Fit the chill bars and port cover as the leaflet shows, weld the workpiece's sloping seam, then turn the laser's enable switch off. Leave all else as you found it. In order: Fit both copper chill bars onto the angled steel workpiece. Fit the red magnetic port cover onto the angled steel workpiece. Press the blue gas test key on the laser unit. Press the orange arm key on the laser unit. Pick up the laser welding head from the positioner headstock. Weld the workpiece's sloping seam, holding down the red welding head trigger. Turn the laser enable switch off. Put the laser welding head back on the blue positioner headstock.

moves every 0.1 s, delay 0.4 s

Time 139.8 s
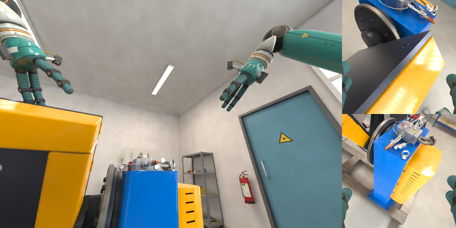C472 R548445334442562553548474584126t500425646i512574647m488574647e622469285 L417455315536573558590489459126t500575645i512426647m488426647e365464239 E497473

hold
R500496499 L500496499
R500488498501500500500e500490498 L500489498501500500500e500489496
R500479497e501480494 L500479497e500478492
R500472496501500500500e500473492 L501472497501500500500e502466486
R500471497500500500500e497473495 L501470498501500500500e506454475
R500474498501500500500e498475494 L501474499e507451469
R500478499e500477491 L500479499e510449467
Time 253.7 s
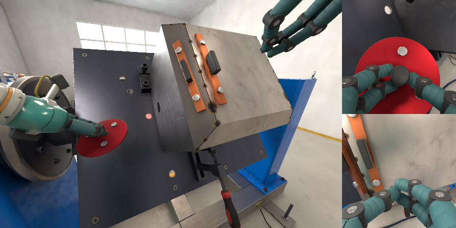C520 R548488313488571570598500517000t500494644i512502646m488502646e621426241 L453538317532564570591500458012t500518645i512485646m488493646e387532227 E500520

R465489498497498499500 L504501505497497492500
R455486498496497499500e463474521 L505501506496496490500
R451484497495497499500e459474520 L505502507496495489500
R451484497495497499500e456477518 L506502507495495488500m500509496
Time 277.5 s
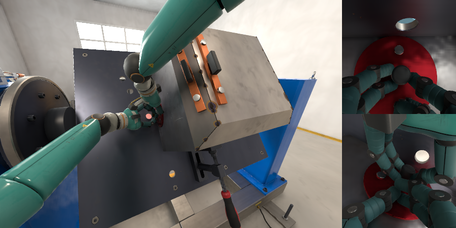C520 R485538371508570571433451556000t500494644i512502646m488504647e531464286 L482547376563513576471412539013t500519645i512486647m488492646e442539256 E500520

R491481484 L497493499
R490478483500500499500 L496494498
R490478483 L496494498
R490479483 L496494498
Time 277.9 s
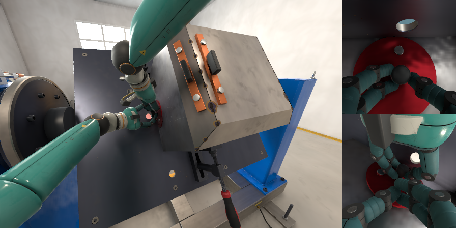C520 R481532365508569571434450556000t500494644i512502646m488503646e530457285 L482547375563513576471413539012t500519645i512486647m488493646e442539256 E500520

R490479483500501500500 L496493498
R490479483 L497493498
R490480483 L497494499
R492484487500500499500 L497496499
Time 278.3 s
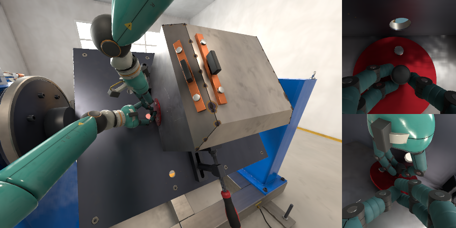C520 R477523358509569572433451556000t500494644i512502646m488503646e529449283 L480544375563513576472412539012t500519645i512486647m488493646e440539256 E500520

R495489491 L498497499
R497494495 L499498500
hold
L500499500
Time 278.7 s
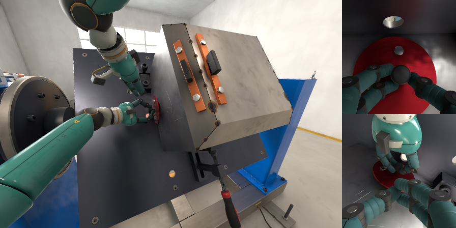C520 R472514351509569572434450556000t500494644i512502646m488503646e527441280 L479541374563513576472412539012t500519645i512486647m488493646e439540255 E500520

hold
hold
hold
L499499499
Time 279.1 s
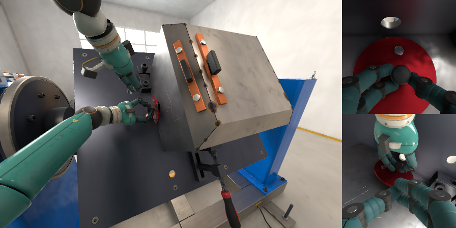C520 R471511348510569572434451557000t500494644i512502646m488503646e527439278 L478541374563513576472412539012t500519645i512486647m488493646e439540255 E500520

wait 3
L501499500
L503499501500499499500
L505498501
L506498501501498499500
L506498501
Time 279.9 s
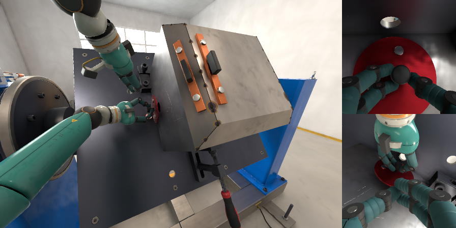C520 R471511348510569572434451557000t500494644i512502646m488503646e527439278 L478540374563513576472412539012t500519645i512486647m488493646e439540255 E500520

L505499501500499500500
L504498501500499500500
L505498501501499499500
L506499501501498499500
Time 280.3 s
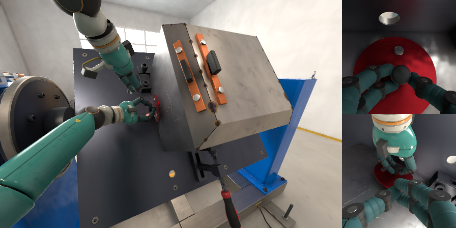C520 R471511348510569572434451557000t500494644i512502646m488503646e527439278 L480540374562512578470413538012t500519645i512486647m488493646e440540255 E500520

L506499501
L505498501500499499500
L506498501500499499500
L500500500500500500500
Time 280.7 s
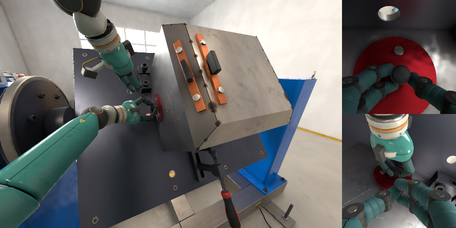C520 R471511348510569572434451557000t500494644i512502646m488503646e527439278 L482539375561511579469413537012t500519645i512486647m488493646e442540255 E500520

hold
L500500500
Lm500514493
hold
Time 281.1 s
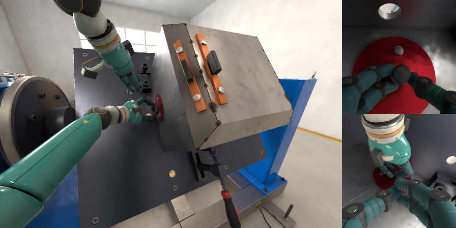C520 R471511348510569572433451557000t500494644i512502646m488503646e527439278 L483539375559511580467413536012t500519645i512486647m488493646e444540254 E500520

hold
R502504504 L501499500501499499500
R505509510
R508514516
R510518520500499501500
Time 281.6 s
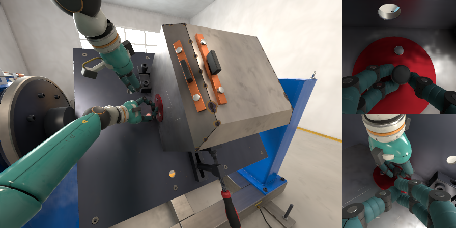C520 R471511348510569572434451557000t500494644i512502646m488503646e527439278 L482539375560511579468413537012t500519645i512486647m488493646e443540254 E500520

R511520522
R511519522
R510518520
R510517519
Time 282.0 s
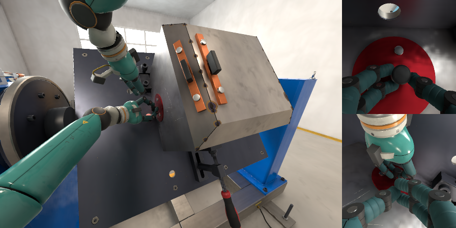C520 R473515353510569572434451556000t500494644i512502646m488503646e527442280 L483539375559511580467413536012t500519645i512486647m488493646e443541254 E500520

R508516518
R507514517
R506511513
R504508509
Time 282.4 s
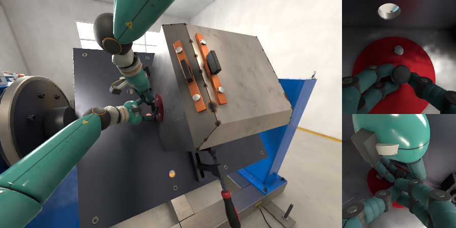C520 R478524362509569571433451556000t500494644i512502646m488503646e529451283 L483539375559511580467413536012t500519645i512486647m488493646e443541254 E500520

R502504504
R501501501
hold
hold
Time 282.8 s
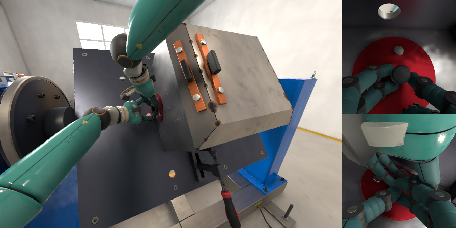C520 R481529369509569572433451556000t500494644i512502646m488503646e529458285 L483539375559511580467413536012t500519645i512486647m488493646e443541254 E500520

hold
R502500501
R504500502
R506500502
R506500502
R505499502
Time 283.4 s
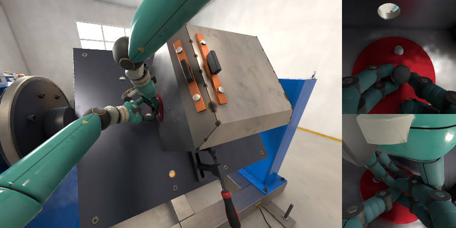C520 R481530370509569572433451556000t500494644i512502646m488503646e529460285 L483539375559511580467413536012t500519645i512486647m488493646e443541254 E500520

R505500502
R505500502
R505500502
R507500503
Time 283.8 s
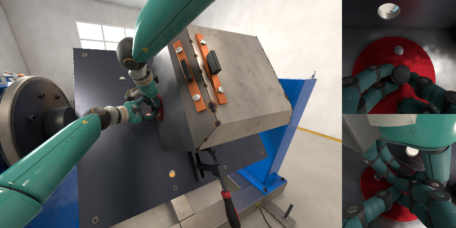C520 R483530371509569572433451556000t500494644i512502646m488503646e531459285 L483539375559511580467413536012t500519645i512486647m488493646e443541254 E500520

R500500500500500500500
hold
hold
hold
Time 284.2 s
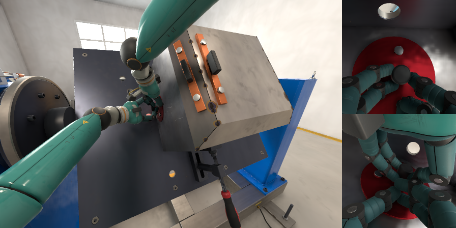C520 R485530371509569572433451556000t500494644i512502646m488504647e532459286 L483539375559511580467413536012t500519645i512486647m488493646e443541254 E500520

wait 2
R505500503
R509500504
R510500504
hold
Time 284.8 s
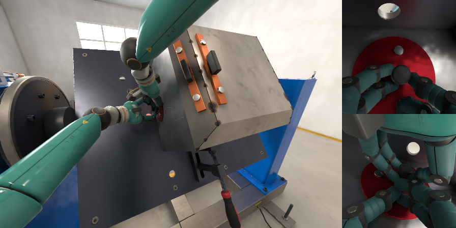C520 R485530371509569572433451556000t500494644i512502646m488503647e532459286 L483539375559511580467413536012t500519645i512486647m488493646e443541254 E500520

hold
R508496505 L500496500
R508492505 L500492500
R508489505 L500490500i500523489
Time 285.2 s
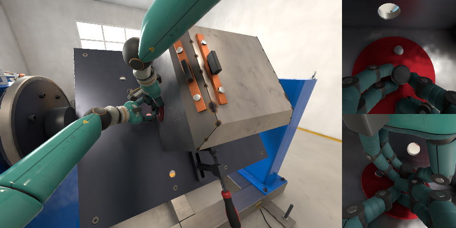C520 R485530371507570571433451555000t500494644i512502646m488504647e534458286 L483539375559511580467413536012t500519645i512486647m488493646e444541254 E500520

R508490505 L501490499
R509494505
hold
hold
Lt500496497i500502498m500494499
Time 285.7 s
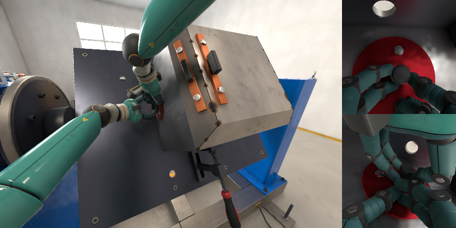C520 R485528371507570571433451555000t500494644i512502646m488505647e534456286 L483537375559511580467413536012t500519645i512486647m488493646e443540254 E500520

Lt500515499i500488501m500492499
Lt500514500i500484503m500488502
Lt500517500i500482503m500485503
Lt500506501i500484501m500484503
Lt500500501i500488499m500484502
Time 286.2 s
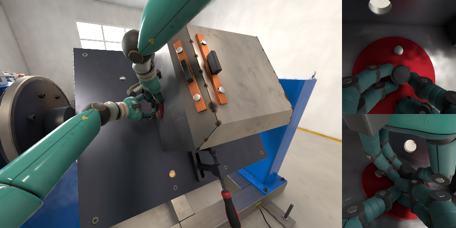C520 R485527371507570571433451555000t500494644i512502646m488504647e534456286 L483535375559511580467413536013t500519645i512485647m488492646e443540254 E500520

Lt500497501i500489498m500482502
Lt500497501i500489498m500482502
Lt500498500m500482501
Lm500482501
